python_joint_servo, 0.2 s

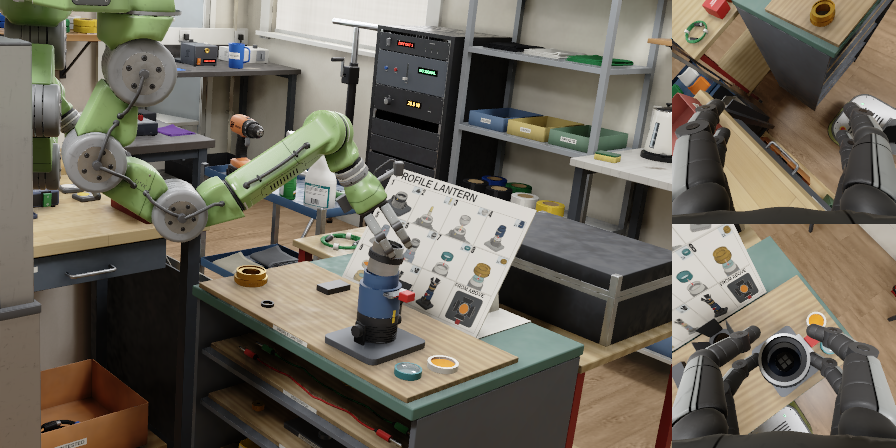R joints 22 -25 70 80 139 108 -115, 525 -405 230, 49 -32 -81, -55 -84 -1, 50, tips 18 -33 147, 18 33 147, -18 35 146, -18 -35 147. L joints 62 -46 72 91 110 -155 59, 340 347 200, 52 -37 -77, -76 -62 -22, 126, tips 18 74 147, 18 -74 147, -18 -74 147, -18 74 147. Torso joints 833. Base. Camera -702 -1548 744, 66 70 -28, 74 -66 8
right.servo_j([0.380, -0.439, 1.219, 1.392, 2.424, 1.890, -2.006])
right.gripper.move(0.050)
right.move_thumb(0.018, -0.033, 0.147)
right.move_index(0.018, 0.033, 0.147)
right.move_middle(-0.018, 0.035, 0.146)
right.move_ring(-0.018, -0.035, 0.147)
left.servo_j([1.085, -0.800, 1.260, 1.588, 1.920, -2.699, 1.028])
left.gripper.move(0.126)
left.move_thumb(0.018, 0.074, 0.147)
left.move_index(0.018, -0.074, 0.147)
left.move_middle(-0.018, -0.074, 0.147)
left.move_ring(-0.018, 0.074, 0.147)
torso.move(0.833)
base.move(0.000, 0.000, 0.000)

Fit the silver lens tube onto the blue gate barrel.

right.servo_j([0.360, -0.530, 1.141, 1.535, 2.471, 1.717, -1.907])
right.move_middle(-0.018, 0.016, 0.142)
right.move_ring(-0.018, -0.013, 0.142)
left.servo_j([1.086, -0.801, 1.260, 1.588, 1.921, -2.700, 1.028])
